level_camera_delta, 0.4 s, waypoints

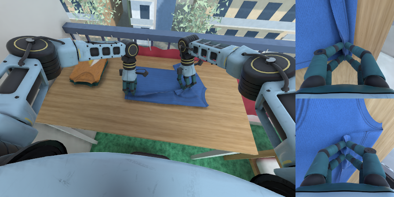R 209 532 382, 15 93 -33, 39 -37 -85, 0, tips 18 -5 131, 19 10 130, -19 9 129, -19 -5 129. L -93 534 345, -5 91 -42, -13 -42 -90, 0, tips 19 6 132, 19 -10 131, -19 -8 132, -19 8 132. Base. Head 8 60. Camera 561, 0 87 50, 100 0 0

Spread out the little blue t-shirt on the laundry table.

R498474479503509501500t500525483i500465476m500468478r500531477 L500495495502500500500t500473482i500537474m500538471r500462471 B500500500
